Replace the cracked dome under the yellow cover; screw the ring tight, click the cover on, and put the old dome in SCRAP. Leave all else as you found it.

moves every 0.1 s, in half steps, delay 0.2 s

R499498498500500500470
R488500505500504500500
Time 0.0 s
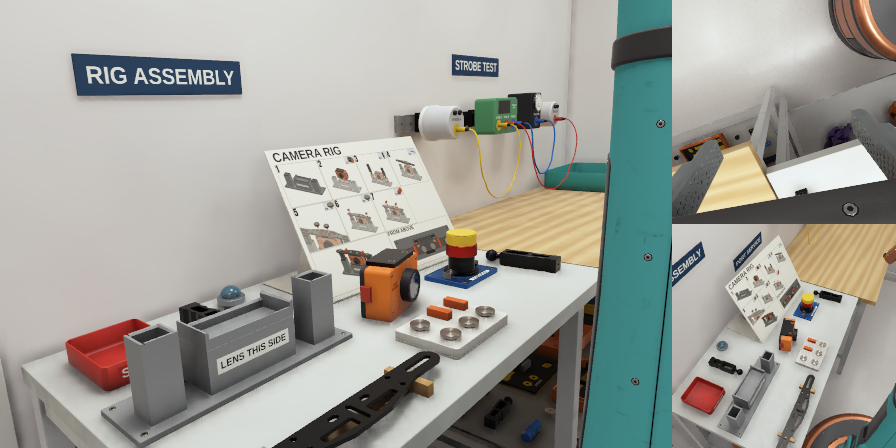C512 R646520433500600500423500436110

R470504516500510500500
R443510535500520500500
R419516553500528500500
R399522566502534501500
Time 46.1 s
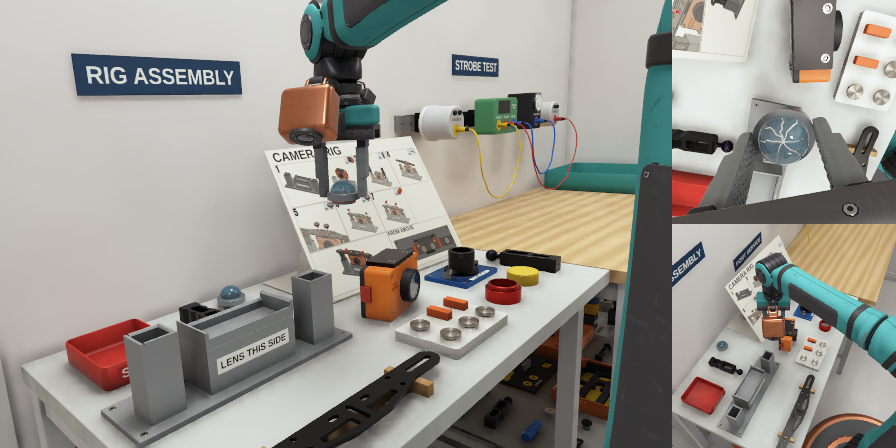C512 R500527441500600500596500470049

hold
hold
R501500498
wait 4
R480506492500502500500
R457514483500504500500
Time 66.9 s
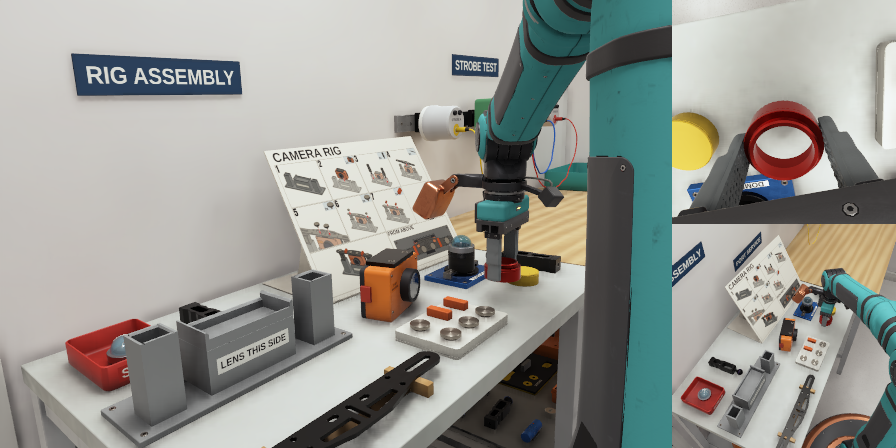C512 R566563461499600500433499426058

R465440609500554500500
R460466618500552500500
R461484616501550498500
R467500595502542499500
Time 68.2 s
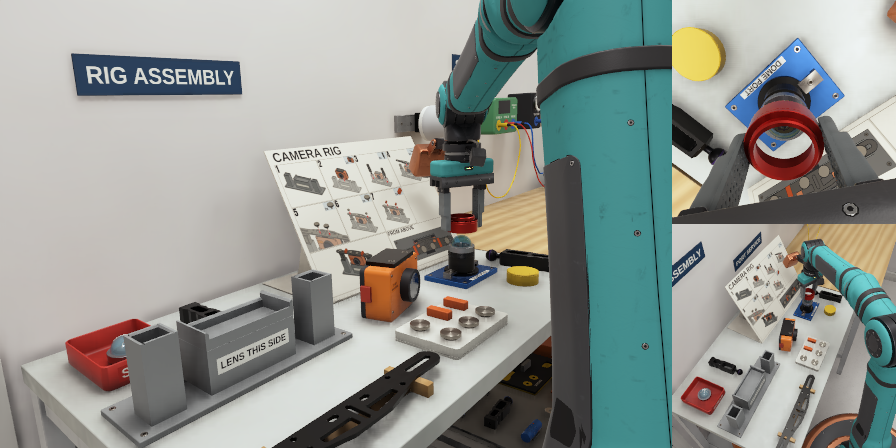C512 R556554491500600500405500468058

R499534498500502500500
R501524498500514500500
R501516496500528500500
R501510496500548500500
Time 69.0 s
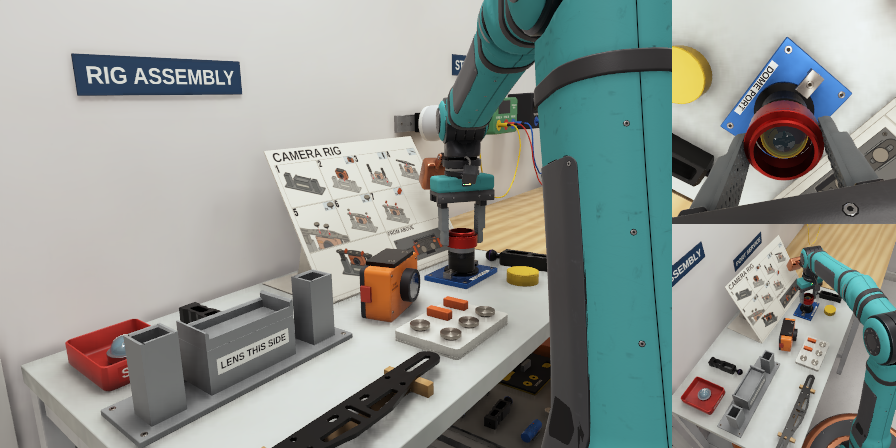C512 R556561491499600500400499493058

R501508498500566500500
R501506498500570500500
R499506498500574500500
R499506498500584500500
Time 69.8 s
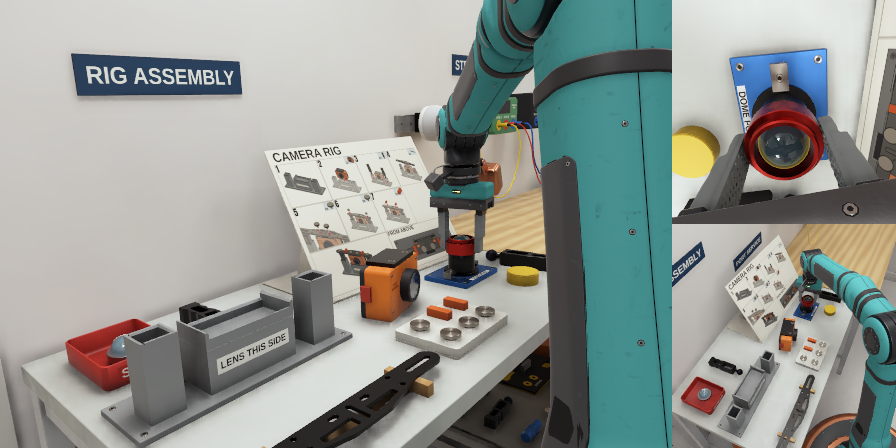C512 R556564491500600500427500568058

R501502498500646500500
R501502498500646500500
R501502498500648500500
R501502498500648500500
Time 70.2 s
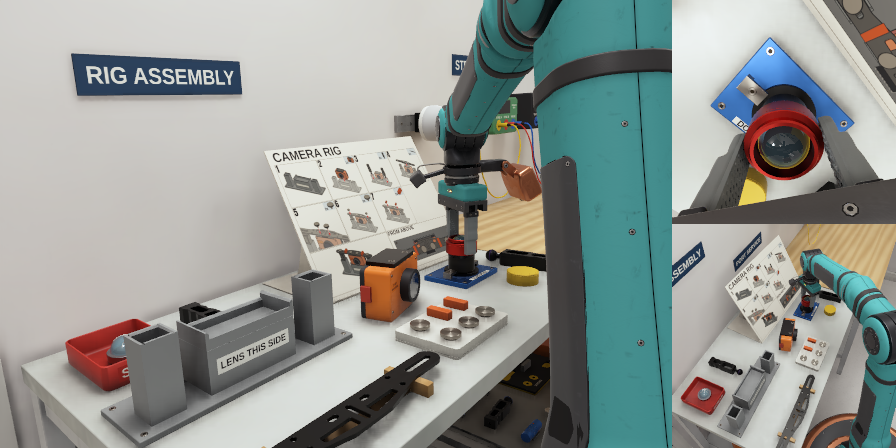C512 R556564491500600500484500599058

R499502498500648500500
R499502498500646500500
R501502498500640500500
R501502498500624500500
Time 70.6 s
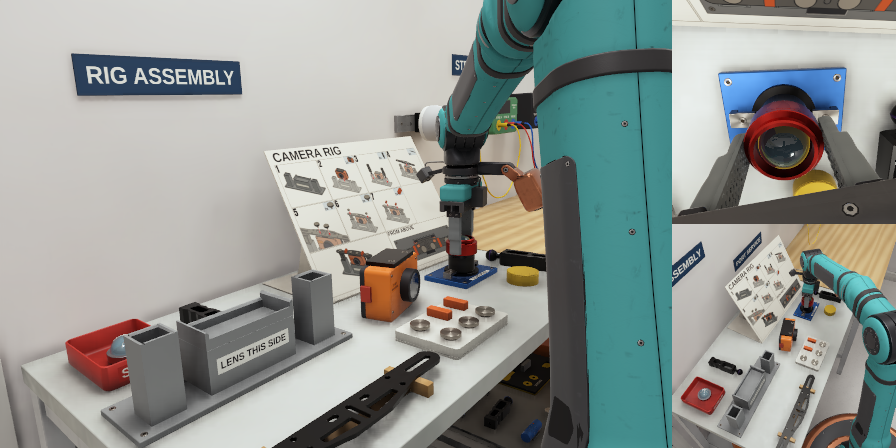C512 R556564491500600500561500580058

R501502498500584500500
hold
hold
hold
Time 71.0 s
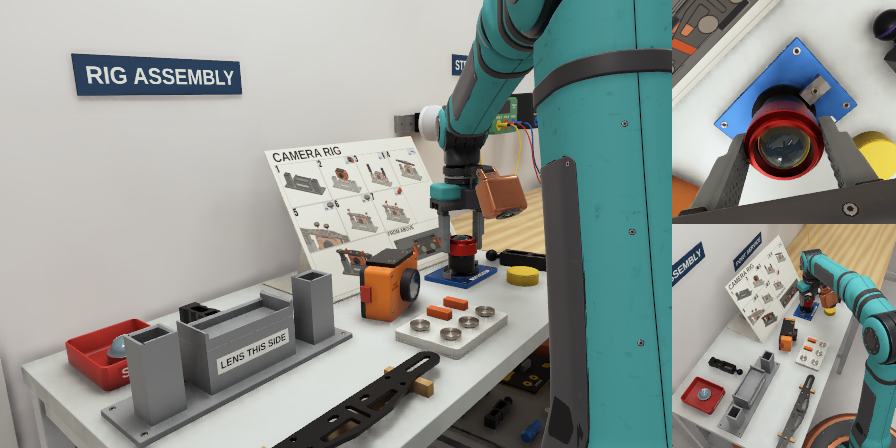C512 R556564491500600500598500520058

R501502498500502500500
hold
hold
hold
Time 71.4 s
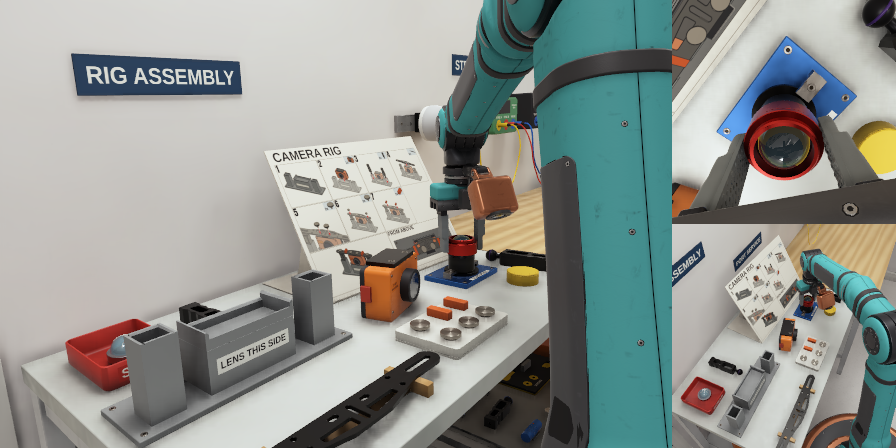C512 R556564491500600500599500516058

R501502498500478500512
R501502498500452500500
R499500498500414500500
R499496498500384500500
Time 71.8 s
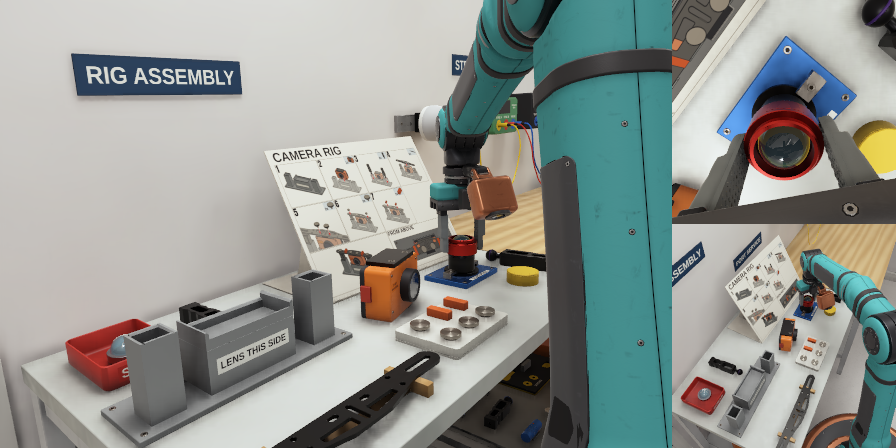C512 R556565491500600500599500517068

R499494498501364498500
R501496498501354498500
R499496498502352501500
R499496496500352500500
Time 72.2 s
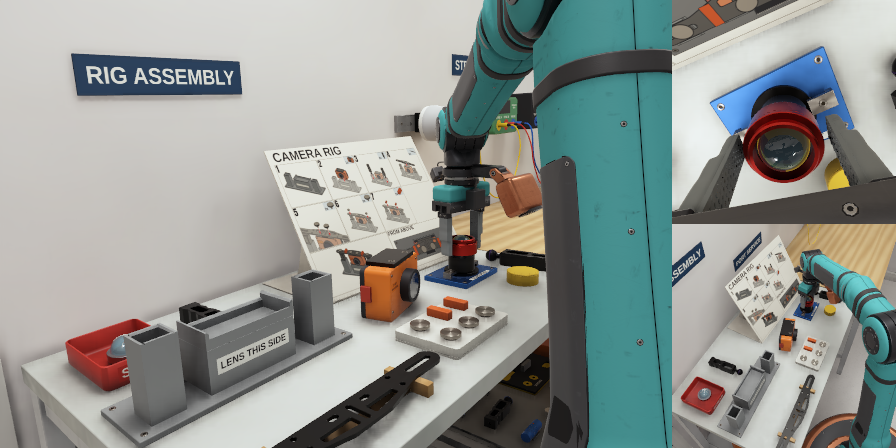C512 R556565491500600500569500572070

R499496496500352500500
R501496498502352501500
R501496498502352501500
R501496498502352501500
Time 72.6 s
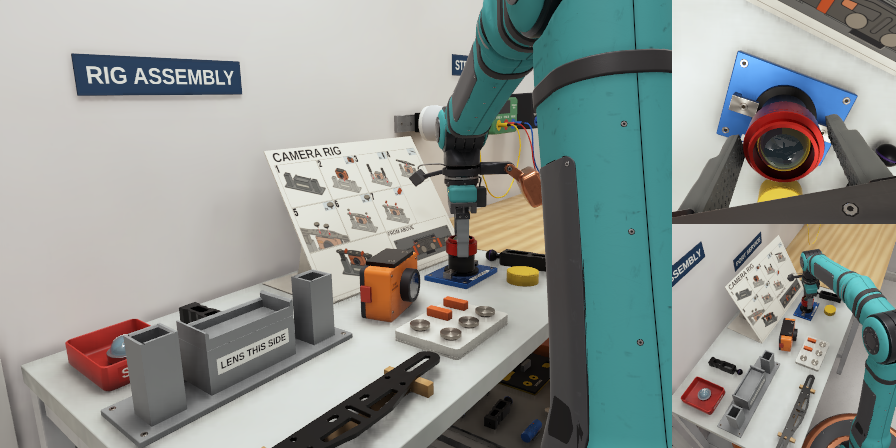C512 R556565491500600499506501600070

R501496498502352501500
R499496498500352500500
R499496498500352500500
R499496498500354500500
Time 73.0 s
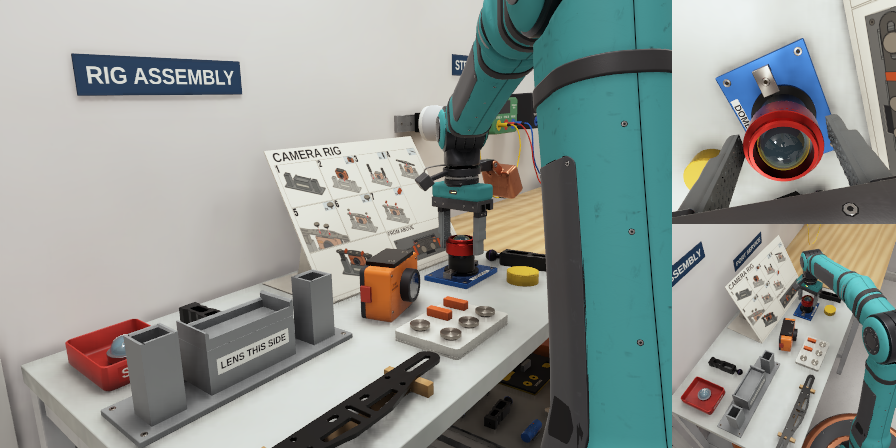C512 R556565491500600500431500573070

R501496496502364501500
R501496496502386501460
R501496496502436501460
R501496498500492500460
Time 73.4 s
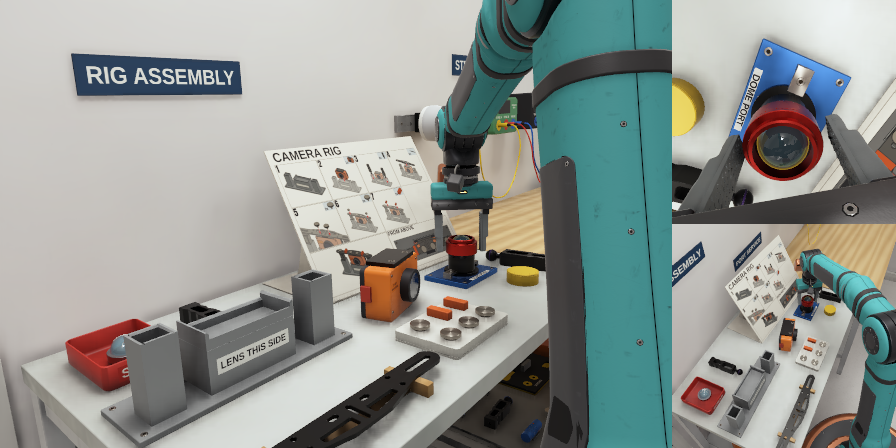C512 R556565491500600500400500493070

R501496498500556500490
R501496498500604500490
R501496498500634500490
R501496498502646501500
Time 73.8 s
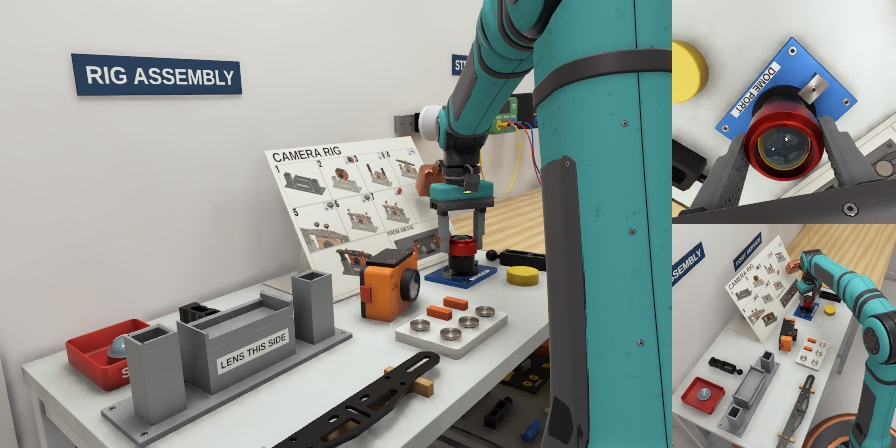C512 R556565491500600500401500483058

R501498498502648501500
R501498498502648501500
R501498498500648500500
R501498498500648500500
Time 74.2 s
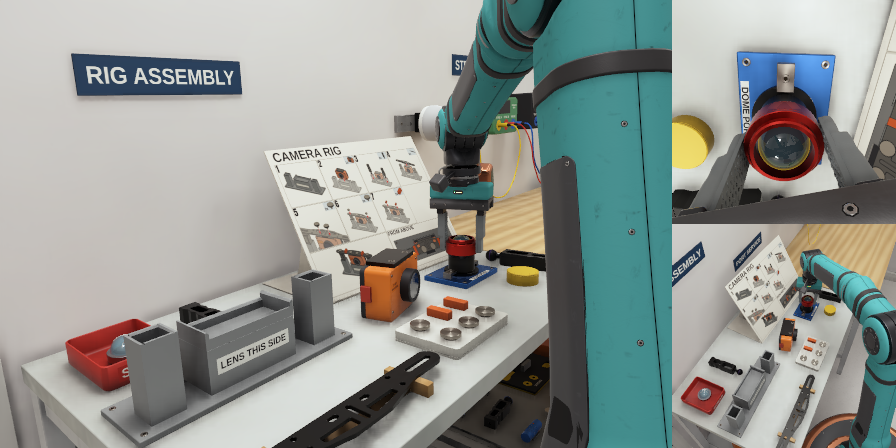C512 R556565491500600500422500563058

R501498498500650500500
R501498498500650500500
R501498498500650500500
R501498498500648500500
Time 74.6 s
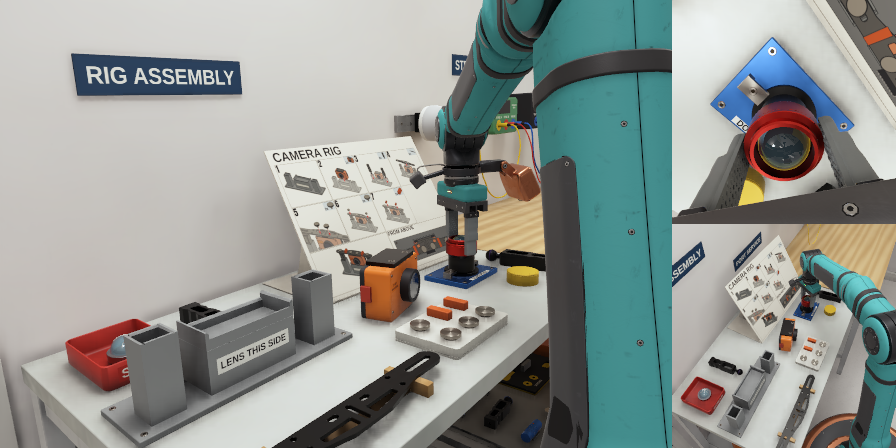C512 R556565491500600500492500600058

R501498498500648500500
R501498498500648500500
R501498498500640500500
R501498498500626500500
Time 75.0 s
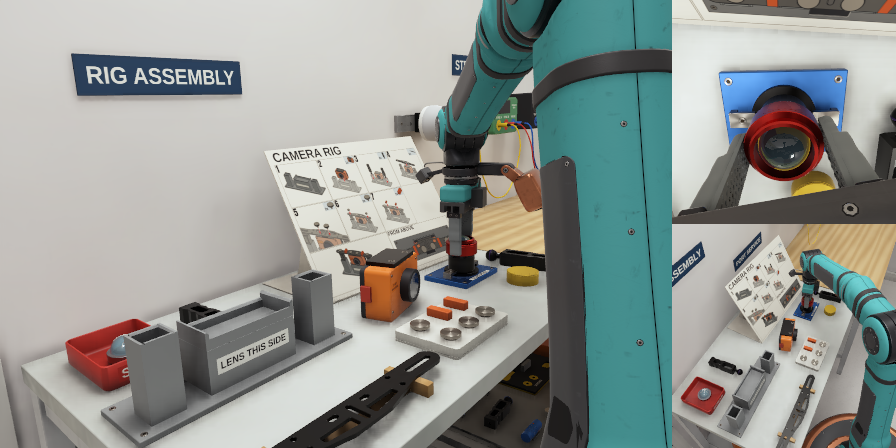C512 R556565491500600500559500581058

R501498498500588500500
R501498498500550500500
hold
hold
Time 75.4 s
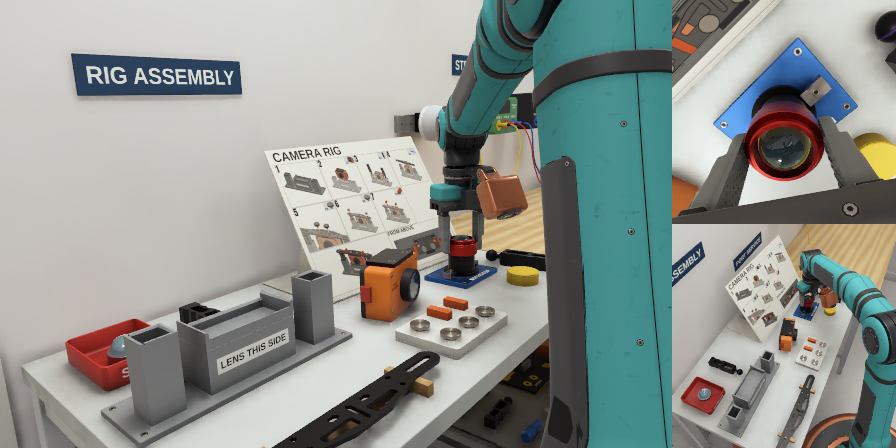C512 R556565491500600500597500524058

hold
hold
R501498498501478498512
R501498498501452498500
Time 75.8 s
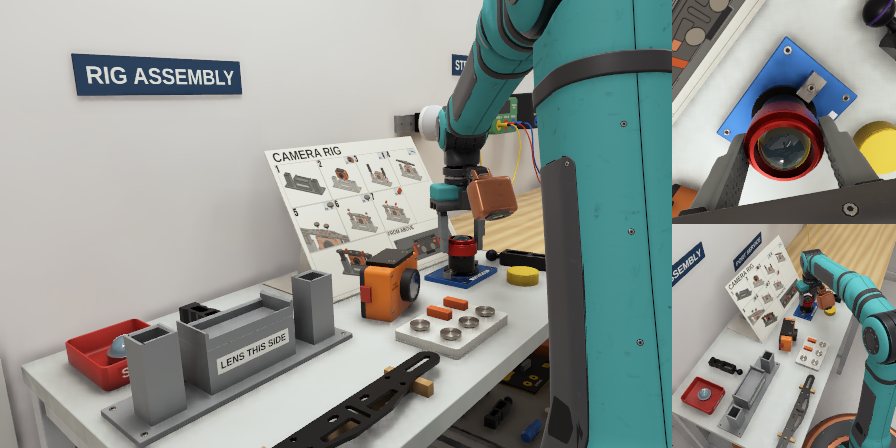C512 R556565491500600500599500515058

R501498498500414500500
R499496496500384500500
R499496496500364500500
R499496496502356501500
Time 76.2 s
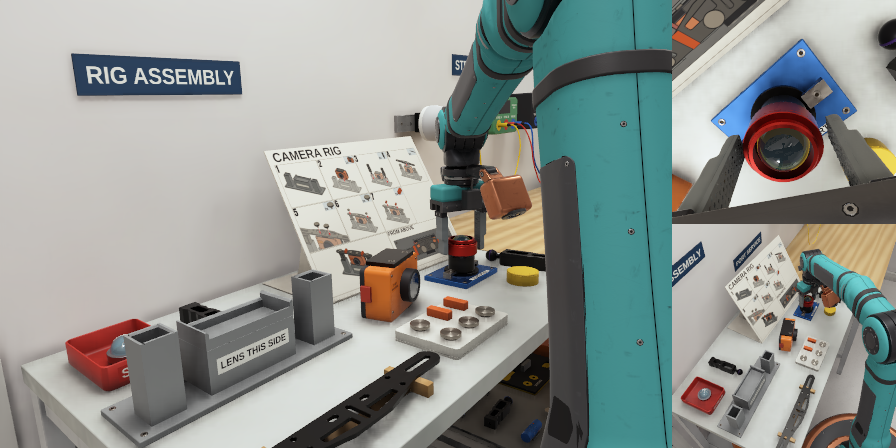C512 R556565492500600499587500550070

R499496498502352501500
R499496498500352500500
R501496498501352498500
R501496498501352498500
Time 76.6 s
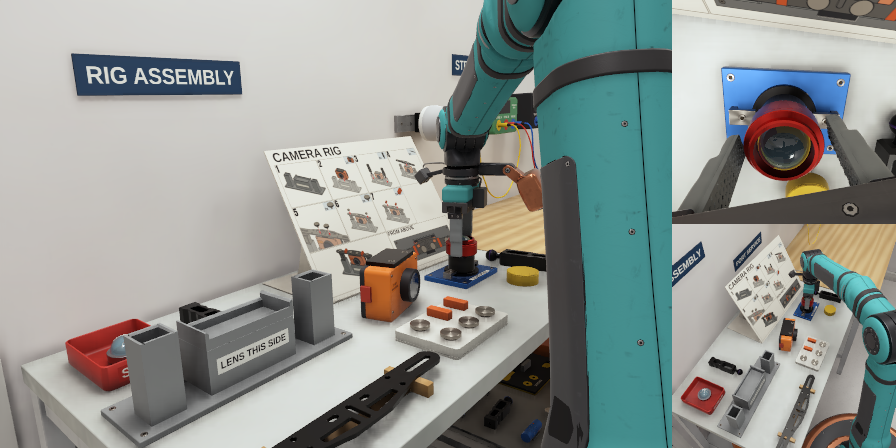C512 R556565491500600500525500597070

R501496498502352501500
R499496498502352501500
R499498498502352501500
R499498498500352500500
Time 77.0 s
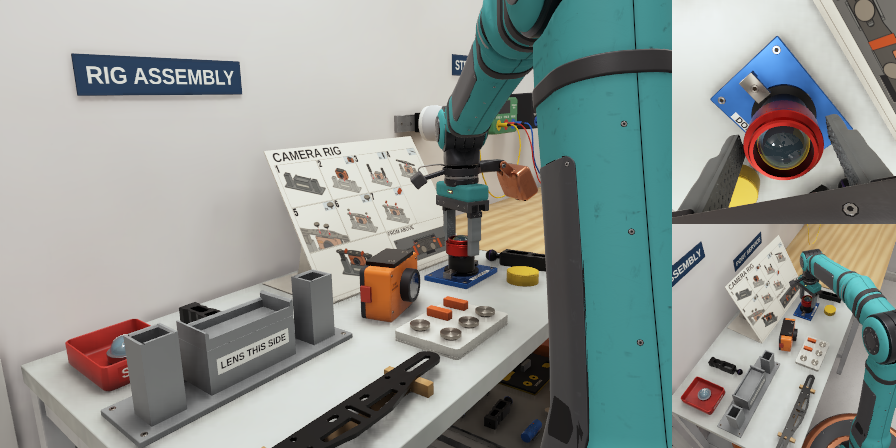C512 R556565491500600500456500590070

R501498498500352500500
R501496498500354500500
R501496498502364501500
R501496496502386501460
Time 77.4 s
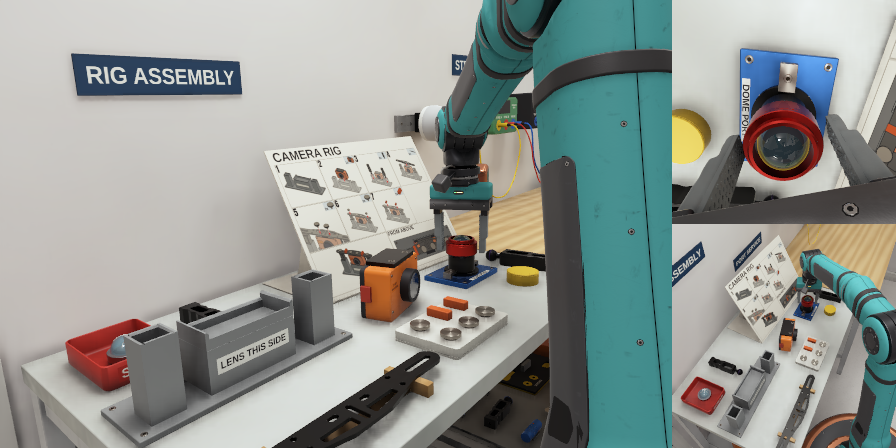C512 R556565491500600500405500531070

R499496496500436500460
R499496498500492500460
R499498498500556500490
R501498498500604500490
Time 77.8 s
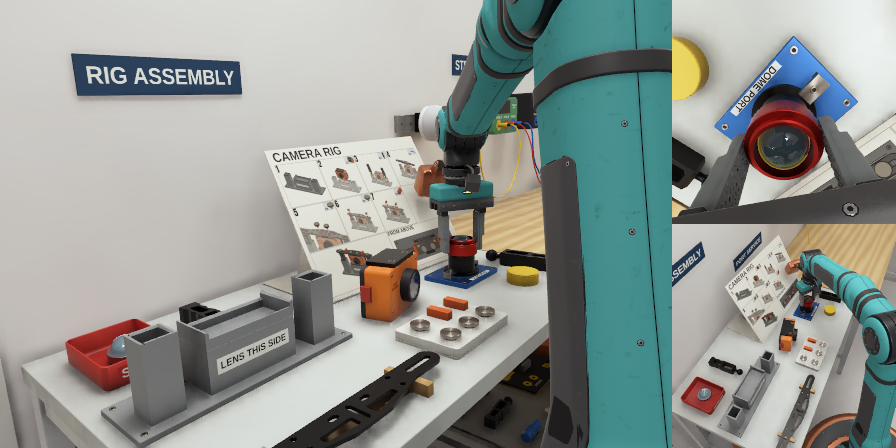C512 R556565491500600500403500476058

R501498498500632500490
R501498498500644500500
R499498498500648500500
R499498498502650501500
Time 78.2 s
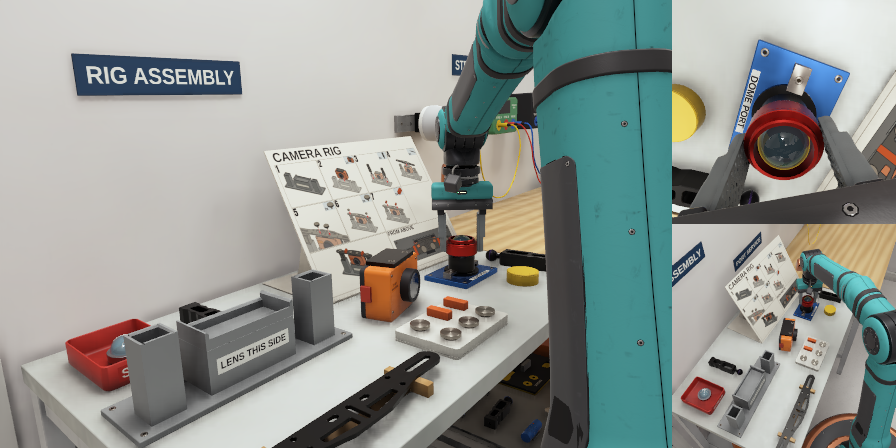C512 R556565491500600500407500536058

R499498498502650501500
R499498498502650501500
R499498498502648501500
R499498498502648501500
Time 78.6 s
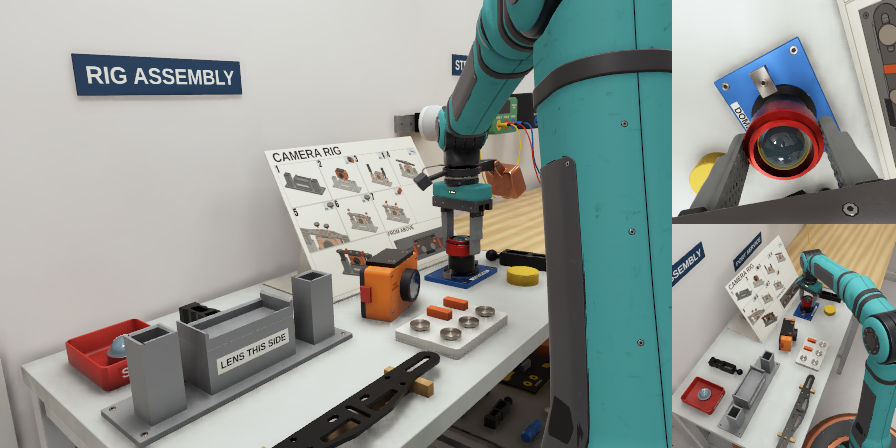C512 R556565491500600500463500593058

R499498498502648501500
R499498498502650501500
R501498498502650501500
R501498498500648500500
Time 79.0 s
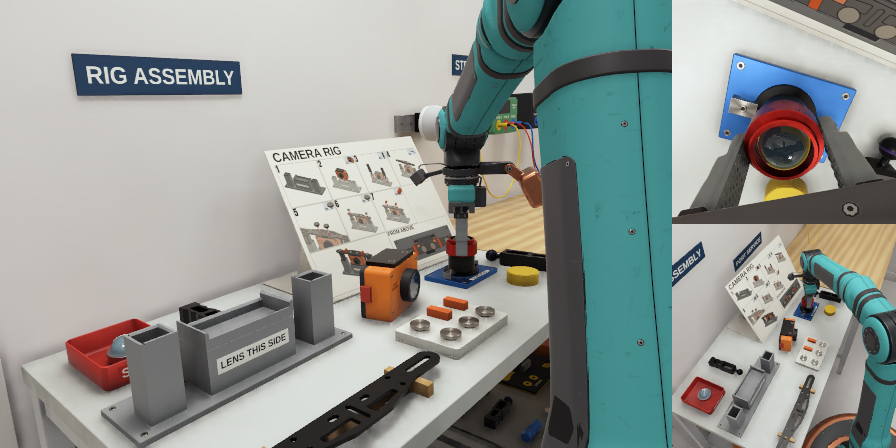C512 R556565491500600500532500595058

R501498498500640500500
R501498498500626500500
R499498498500588500500
hold
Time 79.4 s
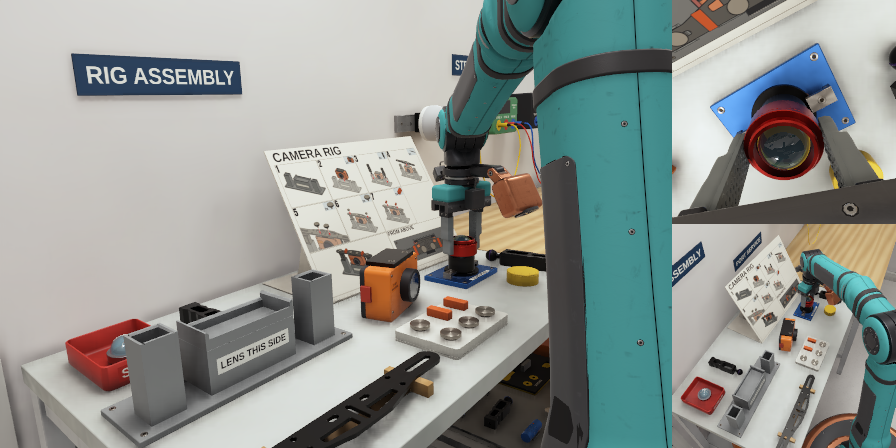C512 R556565491500600500590500544058

R499498498501520498500
hold
hold
hold
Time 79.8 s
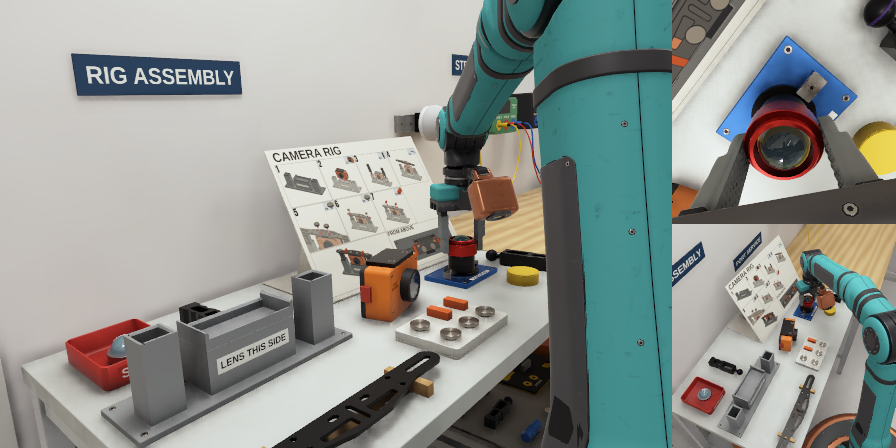C512 R556565491500600500599500515058

R501498498500478500512
R501498498500450500500
R501498498501412498500
R501496498501384498500
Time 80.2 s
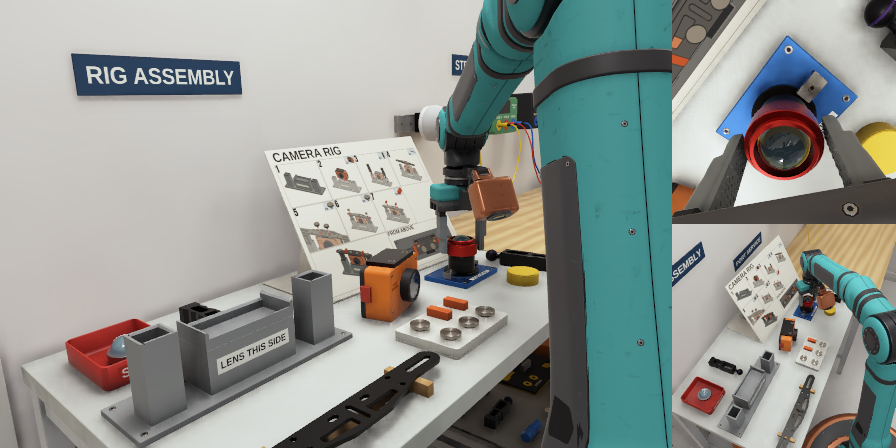C512 R556565491500600499597500524070

R499496498502364499500
R499496498500356500500
R499496498500354500500
R501496498500352500500
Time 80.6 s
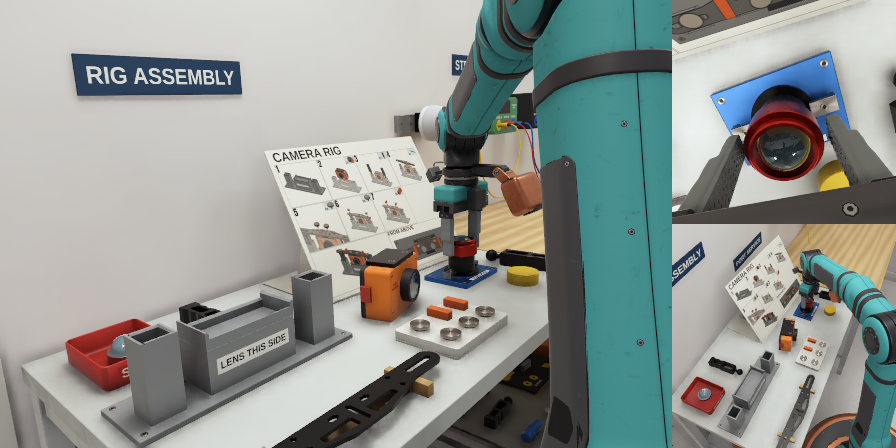C512 R556565491500600500561500579070

R501498498500352500500
R501498498502352501500
R501498498502352501500
R499496496502352501500
